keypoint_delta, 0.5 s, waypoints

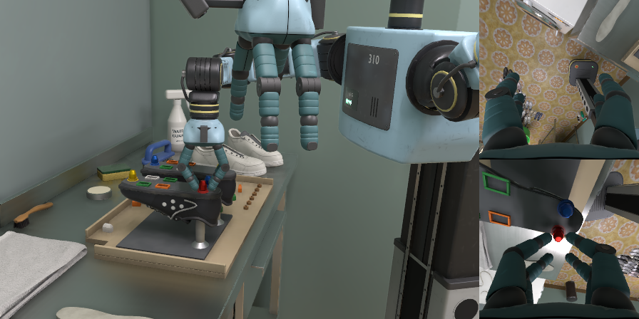R -64 332 951, 1 100 -9, 100 0 6, 19, tips 18 -18 131, 19 18 131, -19 18 131, -19 -18 131. L 33 101 485, 0 100 0, -23 0 97, 112, tips 19 66 131, 19 -66 131, -19 -66 131, -19 66 131. Base. Camera 1413, 1 28 96, 100 -3 0

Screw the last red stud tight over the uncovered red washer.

R507500503539500476496500551t500501500i500499500m500500500r500501500 L500500500499501500500501500 B500500500
